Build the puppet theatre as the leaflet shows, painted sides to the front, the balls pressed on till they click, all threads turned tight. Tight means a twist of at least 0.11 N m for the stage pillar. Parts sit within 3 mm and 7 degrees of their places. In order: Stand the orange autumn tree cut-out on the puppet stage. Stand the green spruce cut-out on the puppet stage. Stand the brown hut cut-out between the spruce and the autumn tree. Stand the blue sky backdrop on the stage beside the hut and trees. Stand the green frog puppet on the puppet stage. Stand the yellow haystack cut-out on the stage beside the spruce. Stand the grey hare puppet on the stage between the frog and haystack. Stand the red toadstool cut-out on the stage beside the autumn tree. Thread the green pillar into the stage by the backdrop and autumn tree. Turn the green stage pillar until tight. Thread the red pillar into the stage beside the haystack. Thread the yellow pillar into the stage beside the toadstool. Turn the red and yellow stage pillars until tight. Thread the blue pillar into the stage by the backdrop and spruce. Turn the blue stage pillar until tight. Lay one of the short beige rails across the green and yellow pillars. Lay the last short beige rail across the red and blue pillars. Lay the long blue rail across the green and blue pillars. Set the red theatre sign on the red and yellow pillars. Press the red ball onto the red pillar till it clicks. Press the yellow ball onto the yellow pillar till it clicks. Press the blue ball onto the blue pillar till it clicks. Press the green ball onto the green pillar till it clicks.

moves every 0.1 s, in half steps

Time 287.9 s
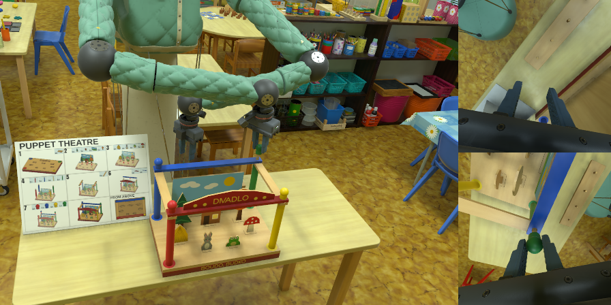C532 R546680552508599509423500563025e416609543 L484708575500600500571500430042e594625629

hold
hold
R499502503
R499508503
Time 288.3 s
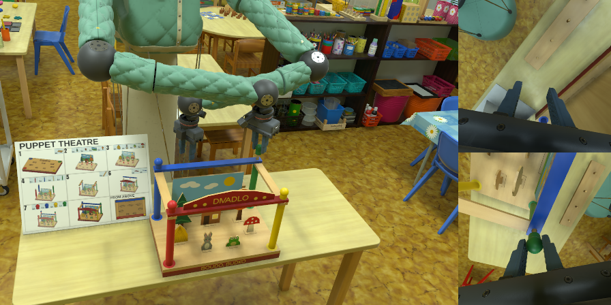C532 R546681552508599509423500563025e416609543 L484708575500600500571500430042e594625629

R498512504
R497510502
R497510502
R497510502
